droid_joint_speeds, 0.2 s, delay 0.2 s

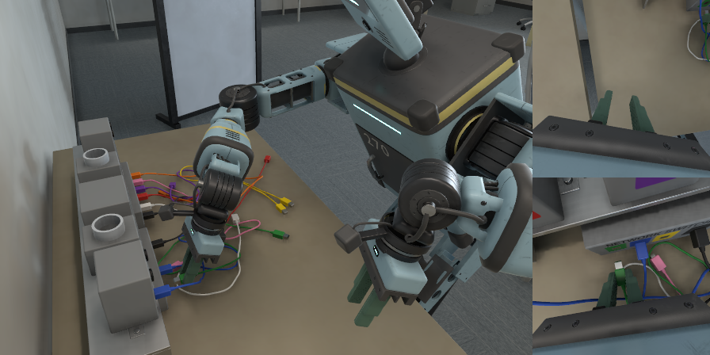R joints 114 3 -95 70 62 -74 73, 635 31 45, 42 0 -91, -1 -100 -1, 16. L joints 151 79 -107 125 95 -81 26, 446 353 197, 27 -11 -96, -34 -94 1, 32. Torso joints 363. Base. Camera 739 675 680, -34 -77 -53, -91 41 0

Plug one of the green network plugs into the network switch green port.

[0.01, -0.03, 0.00, -0.07, 0.01, -0.01, -0.03, 0.93, 0.00, 0.00, 0.00, 0.00, 0.00, 0.00, 0.00, 0.71, 0.000, 0.000, 0.000, 0.00]
